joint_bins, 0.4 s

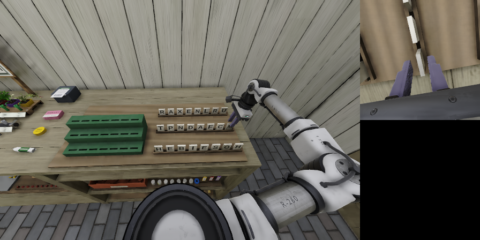R joints 81 92 -90 88 -76 89 -84, 690 -300 82, 0 20 -98, 100 1 0, 26. Torso joints 625. Base. Camera 249 -3 595, 67 -2 -74, -3 -100 0

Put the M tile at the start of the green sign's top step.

128 124 124 128 124 124 127 60 128 128 128 128
